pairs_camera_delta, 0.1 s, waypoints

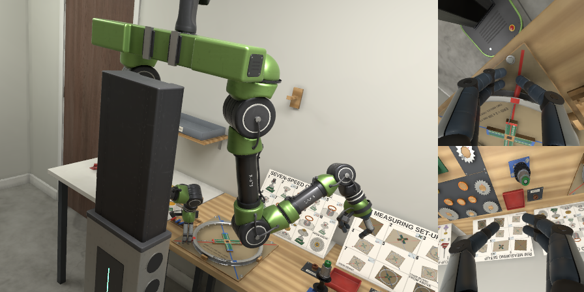R 474 299 1234, 10 82 56, -73 -32 60, 38, tips 0 -28 145, 12 27 147, -12 27 147. L -148 413 1558, -13 98 14, -18 -17 97, 16, tips 0 17 146, 12 -16 146, -12 -17 147. Base. Camera 914, 16 -94 -31

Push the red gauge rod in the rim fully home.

R: position x=+0 y=+0 z=+0 rotation rx=-0.1 ry=+0.0 rz=+0.2 grip=+1 thumb thumb_x=+0 thumb_y=+0 thumb_z=+0 index index_x=+0 index_y=+1 index_z=+0 middle middle_x=+0 middle_y=+0 middle_z=+0 | L: position x=+2 y=+1 z=+1 rotation rx=-0.1 ry=+0.0 rz=-0.1 grip=+1 thumb thumb_x=+0 thumb_y=+0 thumb_z=+0 index index_x=+0 index_y=+0 index_z=+0 middle middle_x=+0 middle_y=+0 middle_z=+0 | base forward=+0 left=+0 turn_left=+0.0
